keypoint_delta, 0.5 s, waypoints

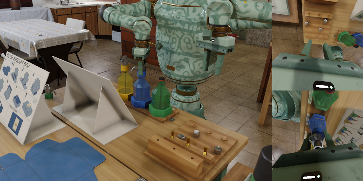R 31 398 1095, 1 100 0, -30 0 -95, 40. L 264 283 798, -2 100 0, -62 -1 78, 39. Base. Camera 590, 0 42 91, 100 -1 0

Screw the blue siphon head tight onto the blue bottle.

R500500501507500523491500475 L500500500 B500500500
